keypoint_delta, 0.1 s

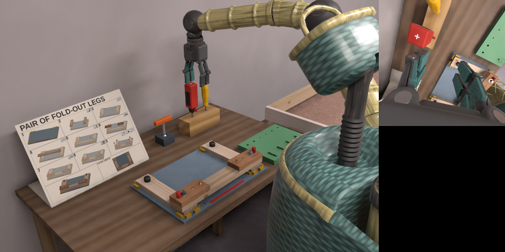R -1 592 1546, 0 100 -1, 78 -1 -63, 62. Camera 862, -2 46 89, 100 5 0

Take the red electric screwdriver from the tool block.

R484493545504499508493501495
